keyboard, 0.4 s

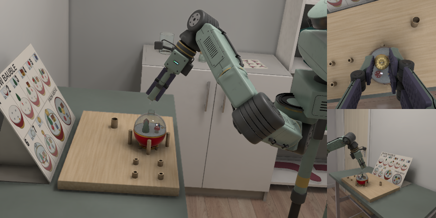R 13 472 1226, -50 86 -8, 14 17 98, 23. Camera 671, 3 39 92, 100 -9 0

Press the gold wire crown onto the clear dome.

> d6 f9 s5 k1 x11
